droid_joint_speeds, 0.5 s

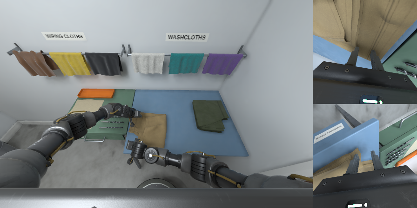R joints 24 -5 -80 74 5 -59 88, 413 155 837, 46 31 -83, 6 93 37, 36. L joints 51 20 -81 56 -32 -18 102, 641 150 838, 40 -28 -87, 9 96 -27, 35. Torso joints 930. Base. Head 0 50. Camera 127 0 1621, 64 0 -77, 0 -100 0

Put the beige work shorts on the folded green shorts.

[0.00, 0.09, 0.04, 0.30, -0.03, -0.07, 0.05, 0.59, 0.04, 0.17, 0.03, 0.41, -0.06, -0.34, 0.09, 0.62, 0.000, 0.000, 0.000, 0.000, 0.00, 0.00]
